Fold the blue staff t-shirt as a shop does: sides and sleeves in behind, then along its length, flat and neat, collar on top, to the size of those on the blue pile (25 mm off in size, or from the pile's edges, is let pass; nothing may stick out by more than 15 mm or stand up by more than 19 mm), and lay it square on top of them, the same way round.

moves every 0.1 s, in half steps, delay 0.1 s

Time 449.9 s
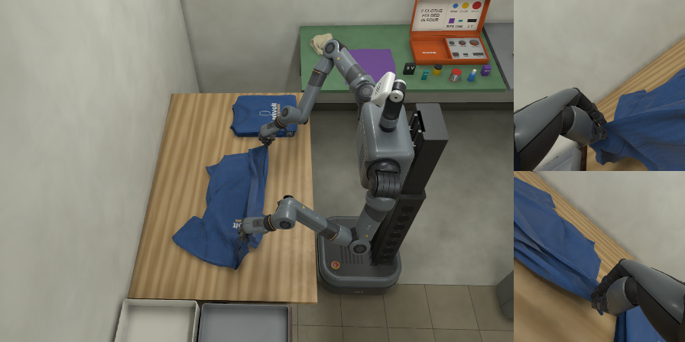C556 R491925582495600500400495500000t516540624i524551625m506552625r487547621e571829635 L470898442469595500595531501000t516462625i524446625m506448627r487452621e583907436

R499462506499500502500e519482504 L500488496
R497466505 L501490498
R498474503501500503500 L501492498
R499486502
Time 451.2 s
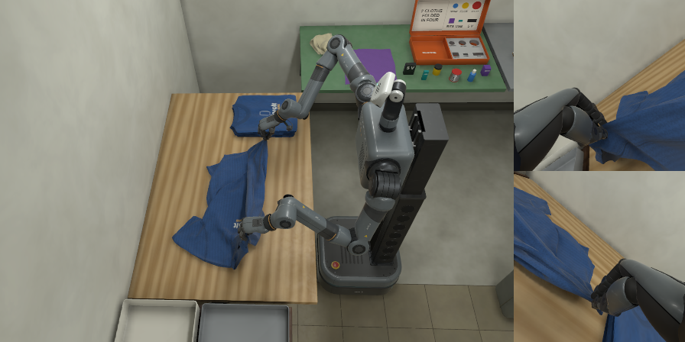C556 R490916583493600500400493500000t516540624i524551625m506552625r487547621e576824637 L470896441469595500595531501000t516462625i524446625m506448627r487452621e582907436

hold
R490486501501500503500 L496496500
R476474502500500504500 L489492498499500502500
R467468501499500506500 L483490497
R462464501500500507500 L481490496499500502500
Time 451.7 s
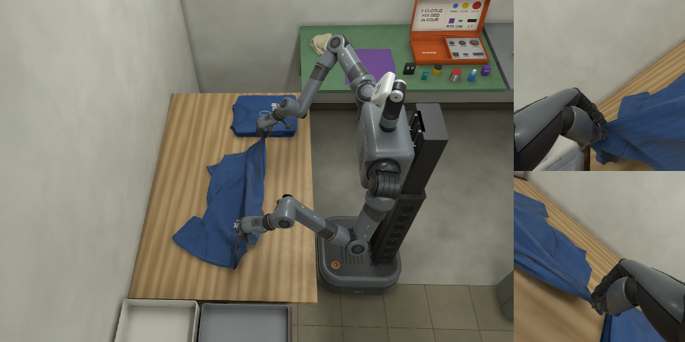C556 R487913583491600500400491500000t516540624i524551625m506552625r487547621e576824636 L468895440468595499595532501000t516462625i524446625m506448627r487452621e581906435

R457458502501500510500 L481488496501500503500
R453454500499500509500 L479486497
R452452502499500509500 L479486497501500503500
R450450502501500510500 L476486497500500504500
